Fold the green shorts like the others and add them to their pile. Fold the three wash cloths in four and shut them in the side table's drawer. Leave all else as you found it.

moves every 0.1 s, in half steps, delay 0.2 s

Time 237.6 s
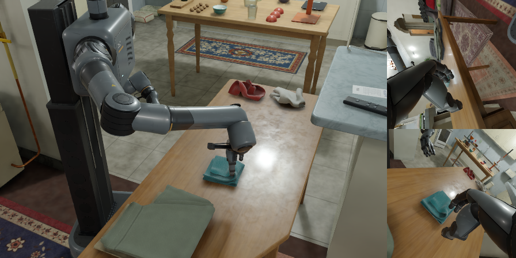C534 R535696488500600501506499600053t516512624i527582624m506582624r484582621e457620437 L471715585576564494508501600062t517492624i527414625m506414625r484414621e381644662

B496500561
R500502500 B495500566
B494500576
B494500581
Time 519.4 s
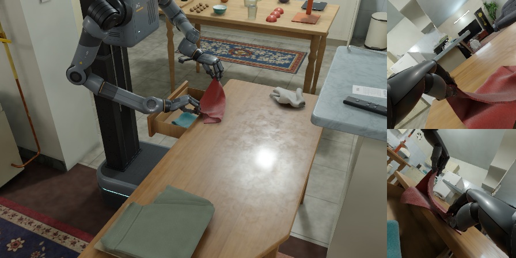C534 R502721612567573513571431518000t517540622i524556625m506555623r487551621e374670614 L529700654542588476424548543000t516461624i524447626m506449626r487452621e475657765

R533462490501496506500t501510496i499492497m500498499 L507502506497498493500
R538462488501496506500t502511496i499491497r500499500 L507502506495498493500
R541464484501496506500t502512495i499491496m500498499 L509502505495498493500
R544466485501496506500t502512496 L510504507497498493500
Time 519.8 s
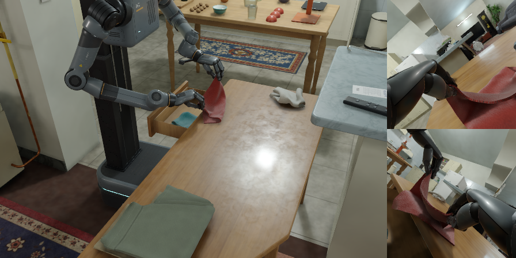C534 R508713610564575515573434520000t517542622i524556625m506553623r487551621e376670601 L531700655546585475426553541000t516461624i524447626m506449626r487452621e473658766

R546472484501496506500t502513495i499490496m500498500 L510504509497498493500
R546478484500496504500t502511496i499491497m500499500 L512502508496496495500
R545482487498496505500 L514502507498496495500
R544484490498496505500 L518502505498496495500
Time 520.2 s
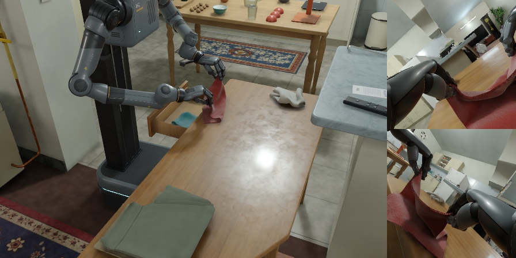C534 R517706607560578517575438521000t517543622i524556625m506552623r487550621e385668582 L533700656551582473428557538000t516460624i524447626m506449626r487452621e470658766

R547488493498496505500t502513495i499489496 L523502503498496495500
R552490495498498505500t502511496i499490497 L529500501498496495500
R555490496498498505500t502513495i499489496m500499500 L533502501498498495500
R555490496498496505500t502516493i499487495m500498499 L535502500497498497500
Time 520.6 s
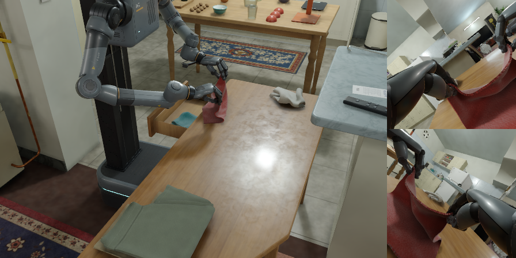C534 R527703604557580518577441524000t517543622i524556625m506552623r487550621e397664569 L537700656555579473429561535000t516460624i524447626m506449626r487452621e469660765

R556490499498496505500t503520491i499485494m500497498r500499500 L537502499497496497500
R556492499498496505500t504522490i499484493m500496498 L539502498498496495500
R557494501t504522490i499483493 L539502500498496495500
R557496501498496505500t504522489 L539500500498498495500
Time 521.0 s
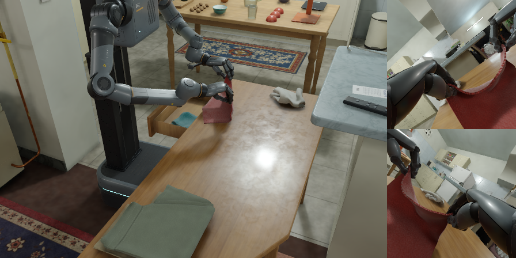C534 R539701604553583518578444527000t516544622i524556625m506550622r487550621e412660560 L545701656558577473430564532000t516460624i524447626m506449626r487452621e472661763

R555498502t504522489 L540500502498498496500
R554496498497498503500t505524488i498481492m500496498 L540502502498496496500
R550500500497496503500t505525487 L538504501
R548502501499496503500t505526486i498480491 L536506502499496498500
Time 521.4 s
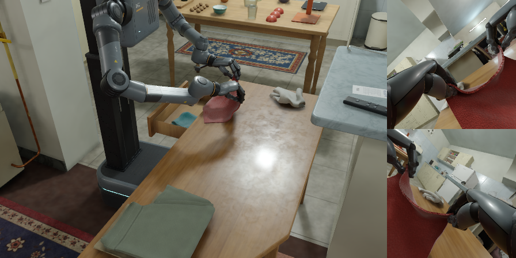C534 R551700603550584519579446529000t516545622i524556625m506550622r487549621e426655557 L554700656561575473432566530000t516460624i524447626m506449626r487452621e475662760

R548506501500496504500m500495498 L538510501
R547510503t505523488i499482492m500496498 L538512501500496500500
R549512503497498503500t505525487i498481491 L538514503498496501500
R548514505497496503500t505526486i498480491m500495498r500499500 L538516503497496499500
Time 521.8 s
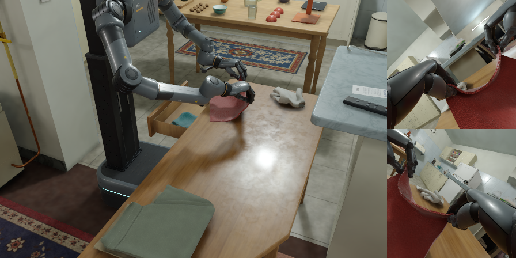C534 R563701603547586519580449532000t516545622i524555625m506550622r487549621e441651559 L563702656562574475431567528000t516460624i524447626m506449626r487452621e480664756

R547514503497496503500 L541518504499496498500
R543518503 L538520503
R541516504499498503500m500494497 L534518503500498500500
R535514504499498503500t505526486 L528514503500498500500
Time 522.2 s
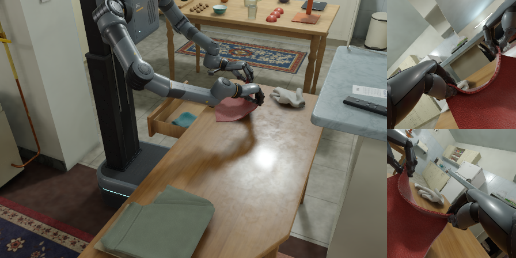C534 R572704604545587519580451535000t516546621i524555625m506550623r487548621e450649562 L570705656563573476431568526000t516460624i524447626m506449626r487452621e482665753

R526510504498498501500 L523512503499498498500
R514508503 L515508504
Rt504519491i499483493m500496498 L505502502500498500500e497508493
Rt503512495i499488495m500498499e499506503 L501500502
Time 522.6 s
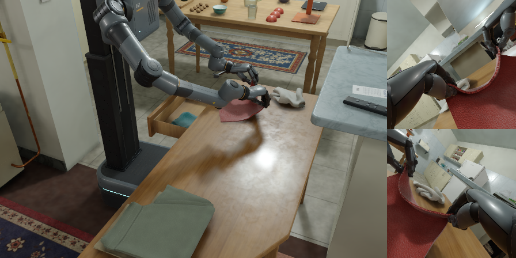C534 R578707605543588520580453536000t516546621i524555625m506550623r487548621e457649568 L576709656564573477431568525000t516460624i524447626m506449626r487452621e484665750

Rt503509497i499489496m500499500
R499502503
Rt503510496 L501502502
Rm500498499
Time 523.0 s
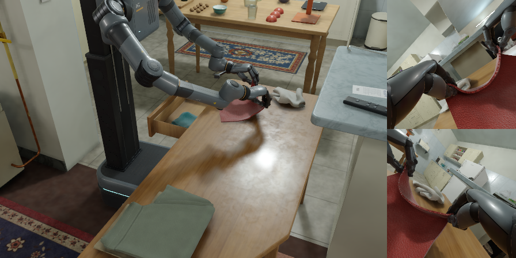C534 R579707604543588519580453536000t516545622i524556625m506551623r487548621e458650569 L576708656564573477431568524000t516460624i524447626m506449626r487452621e484666749

hold
L498500501
R492496501 L493496503
R484492503 L485492505500502500500
R477488501 L478488505
R470486502502500499500 L472488506501502502500
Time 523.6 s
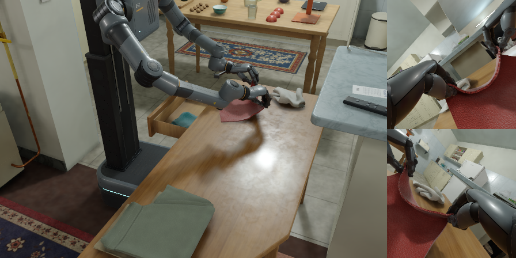C534 R578707605543588519580453536000t516545622i524556625m506551624r487548621e457650568 L576708656564573477431568524000t516460624i524447626m506449626r487452621e483666749

R466486502 L468488507501502502500
R462486503 L466488508500504500500
R460488504501500497500t503512495i499488495 L464492507498504501500
R460492502t503511496i499489496 L464494507
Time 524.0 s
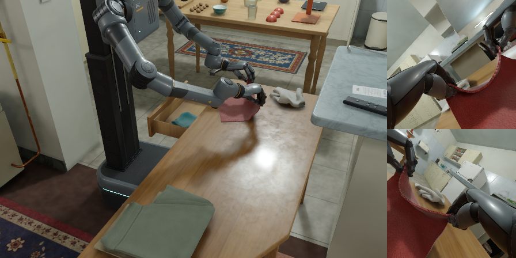C534 R571703605544588520580452536000t516545622i524556625m506551624r487548621e450648561 L569705657563574476431567526000t516460624i524447626m506449626r487452621e480664755

R460496502t503514495i499487495m500497499 L463496505501502502500
R460500502501500497500t503512496i499488496m500498499 L465500504501504502500
R460504502t503510496i499489496 L466504506501504502500
R458508503501500497500t503512495i499487495m500497498r500499500 L464508507501502502500
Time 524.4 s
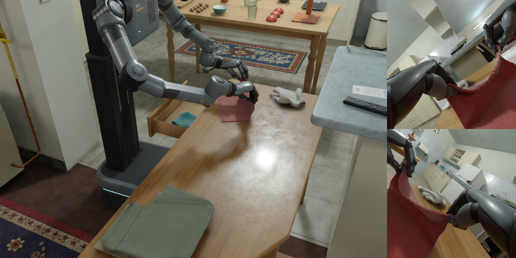C534 R563702605545587520579451535000t516545622i524556625m506551624r487548621e443649558 L562704658562574475431567527000t516460624i524447626m506449626r487452621e478663758

R458508503t503511496m500497499 L461510506501502502500
R457510501501498497500t503513495 L463512505502502504500
R461512502t503511496 L465514504502502504500
R464514503502500499500 L467516504502504504500e478504505
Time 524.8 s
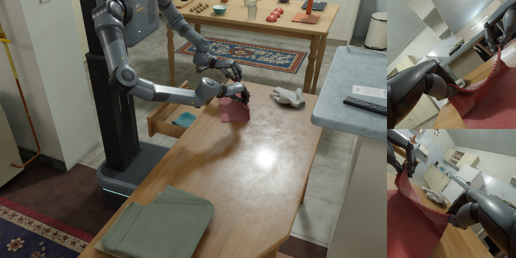C534 R554703605547586521578449535000t516545622i524556626m506551623r487548621e434652557 L554705659561575474431566529000t516460624i524447626m506449626r487452621e474662761

R467516504 L469516505502504504500
R468520501501500497500 L471518504502504505500
R472520501 L473520503503504507500
R473526503501500497500 L476524504503504507500
